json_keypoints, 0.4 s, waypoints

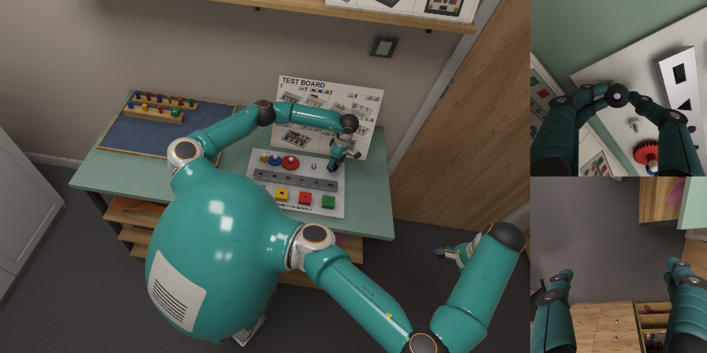R 272 -555 1013, 0 0 -100, 89 46 0, 126, tips 0 -75 146, 12 74 147, -12 74 147. L 555 -89 846, 0 -1 -100, -100 0 0, 25, tips 0 21 145, 12 -22 146, -12 -21 145. Base. Camera -279 -306 1824, 50 33 -80, 60 -80 5
{"right": {"points": [272.0, -555.8, 1133.0, 207.0, -588.9, 1012.9, 336.8, -522.0, 1013.0], "thumb": [0.0, -74.9, 145.6], "index": [11.5, 73.7, 146.7], "middle": [-11.5, 73.7, 146.7]}, "left": {"points": [554.6, -88.0, 965.6, 532.1, -89.4, 845.6, 577.5, -89.2, 845.6], "thumb": [0.0, 21.1, 144.9], "index": [11.5, -21.7, 146.0], "middle": [-11.5, -21.2, 145.3]}, "base": [0.0, 0.0, 0.000]}

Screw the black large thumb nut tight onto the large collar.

{"right": {"points": [271.8, -555.5, 1133.4, 206.8, -588.6, 1013.4, 336.7, -521.7, 1013.5], "index": [11.5, 73.6, 146.8], "middle": [-11.5, 73.6, 146.8]}, "left": {"points": [555.6, -85.6, 965.5, 545.5, -75.3, 845.4, 566.2, -98.2, 845.6], "thumb": [0.0, -4.2, 133.3], "index": [11.5, -1.9, 138.8], "middle": [-11.5, -1.8, 138.3]}, "base": [0.0, 0.1, 0.000]}
